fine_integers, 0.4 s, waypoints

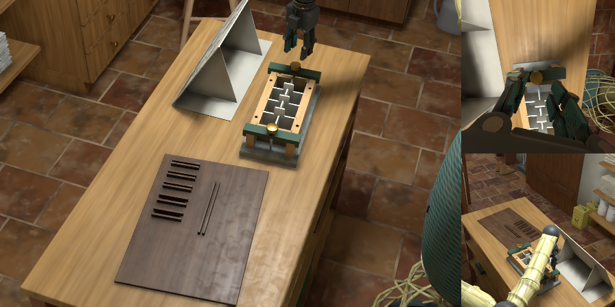R 638 -456 177, 0 0 -100, -93 36 0, 45. Camera 345 1178 1415, 20 -67 -72, -95 -31 2
63823,-45615,17677,-17718,25933,-72,4501

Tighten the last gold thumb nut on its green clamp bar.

59490,-42589,23877,-17756,25947,-41,7035
